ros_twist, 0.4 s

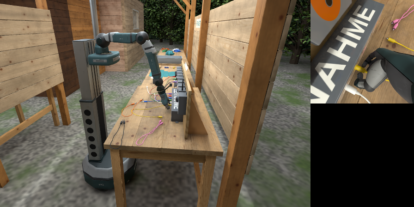R 620 -74 875, 40 53 -74, -1 -81 -59, 10, tips 17 29 107, 18 65 108, 6 44 70. Base. Camera 622 -1512 1509, -8 92 -39, 100 9 1

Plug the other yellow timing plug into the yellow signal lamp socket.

twist: {linear: {x: -0.024, y: -0.008, z: 0.012}, angular: {x: 0.00, y: 0.00, z: -0.02}}
gripper: {position: 0.011}
thumb: {thumb_x: 0.000, thumb_y: 0.000, thumb_z: 0.000}
index: {index_x: 0.000, index_y: 0.000, index_z: 0.000}
middle: {middle_x: 0.000, middle_y: 0.000, middle_z: 0.004}
cmd_vel: {linear: {x: 0.000, y: 0.000}, angular: {z: 0.000}}
